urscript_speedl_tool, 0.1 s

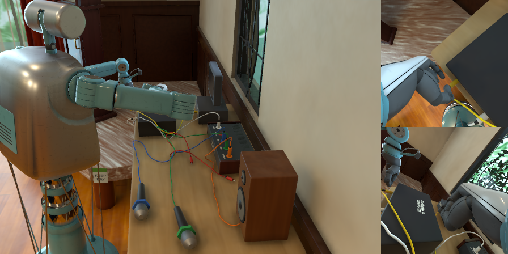R -129 689 1591, 5 87 50, 36 -48 80, 0, tips 21 44 80, 18 46 124, 6 44 74. L -292 804 1785, 18 78 -60, 1 -61 -79, 12, tips 17 -27 107, 17 -65 108, 7 -44 71. Base. Camera 862, 0 46 89, 100 -1 0

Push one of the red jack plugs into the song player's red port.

speedl(in_tool([-0.154, -0.132, -0.109, -0.18, 0.27, -0.69]), a=5) # right
rq_move(255) # right
set_thumb([0.000, 0.000, 0.000]) # right
set_index([0.000, 0.000, 0.000]) # right
set_middle([0.000, 0.000, 0.000]) # right
speedl(in_tool([-0.036, 0.010, -0.076, 0.18, -0.14, 0.93]), a=5) # left
rq_move(219) # left
set_thumb([0.003, 0.018, 0.001]) # left
set_index([0.000, -0.014, 0.000]) # left
set_middle([0.000, 0.011, 0.015]) # left
set_base([0.000, 0.000, 0.00])
